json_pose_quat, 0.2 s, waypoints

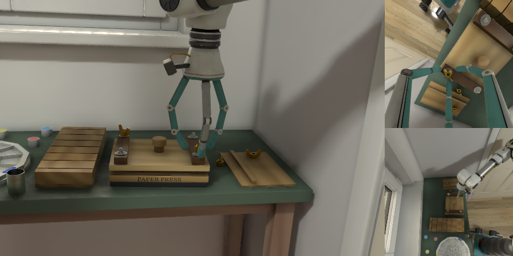R 375 -379 80, 0 0 -100, 98 20 0, 44, tips 0 -29 199, 24 14 200, -24 14 199. Base. Camera -451 -381 380, 95 2 -30, 4 -100 5
{"arm": {"position": [0.375, -0.379, 0.080], "rotation": [0.002, 0.634, 0.773, 0.001], "gripper": 0.044, "thumb": [0.000, -0.029, 0.199], "index": [0.024, 0.014, 0.200], "middle": [-0.024, 0.014, 0.199]}, "base": [0.000, 0.000, 0.000]}

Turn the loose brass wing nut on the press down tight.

{"arm": {"position": [0.377, -0.381, 0.084], "rotation": [-0.014, 0.634, 0.773, -0.014]}}
